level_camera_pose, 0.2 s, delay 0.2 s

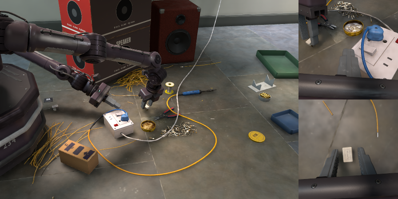R 12 768 1103, -21 94 27, 80 0 60, 34. L -123 726 1024, 85 46 -25, -36 18 -91, 0. Camera 798, 2 56 83, 100 -3 0
R503692526479594527580500560034 L469681506585546475464518409000

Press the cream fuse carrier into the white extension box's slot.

R503692526479594527580500560000 L469684506586545475464519409000
